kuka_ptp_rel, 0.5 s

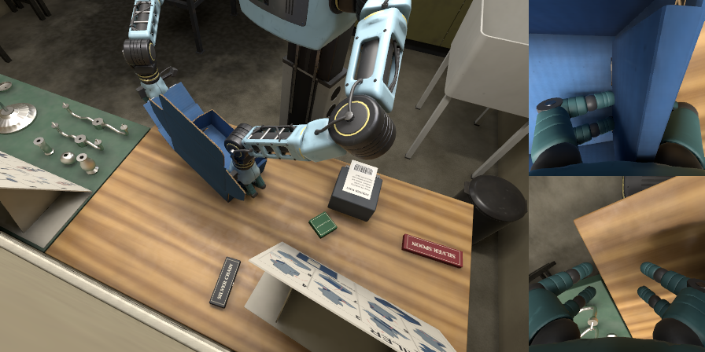R joints 21 59 -50 114 53 -81 -45, 371 -261 67, 0 0 -100, -2 100 0, 56, tips 19 -36 119, 19 36 119, -19 36 119, -19 -37 119. L joints 68 34 -116 100 61 -57 -10, 364 121 0, 0 -2 -100, -2 100 -2, 3, tips 19 11 107, 19 -8 106, -19 -9 106, -19 11 108. Torso joints 788. Base. Camera 662 478 776, -40 -37 -84, -69 73 0

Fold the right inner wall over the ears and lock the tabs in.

R: PTP_REL {A1 3.42, A2 -4.33, A3 -0.33, A4 3.75, A5 -0.21, A6 -7.32, A7 4.88}
R: GRIP(56.7)
L: PTP_REL {A1 0.10, A2 -5.01, A3 -0.59, A4 -2.76, A5 0.27, A6 -6.14, A7 2.77}
L: GRIP(0.0)
L: SET_index({index_x 0.0, index_y -1.2, index_z 0.3})
L: SET_middle({middle_x 0.0, middle_y -0.3, middle_z 1.1})
L: SET_ring({ring_x 0.0, ring_y -0.2, ring_z -1.0})
